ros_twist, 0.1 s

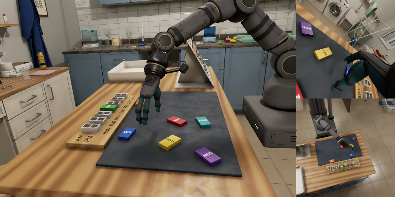R 520 249 69, 2 -2 -100, 38 93 -1, 76, tips 13 -5 105, 20 83 106, 6 84 106. Base. Camera 418 822 332, 17 -92 -34, -99 -16 -6

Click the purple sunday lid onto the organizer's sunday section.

twist: {linear: {x: -0.153, y: 0.117, z: 0.002}, angular: {x: 0.02, y: 0.01, z: 1.08}}
gripper: {position: 0.076}
thumb: {thumb_x: 0.000, thumb_y: 0.000, thumb_z: 0.000}
index: {index_x: 0.000, index_y: 0.000, index_z: 0.000}
middle: {middle_x: 0.000, middle_y: 0.000, middle_z: 0.000}
cmd_vel: {linear: {x: 0.000, y: 0.000}, angular: {z: 0.00}}
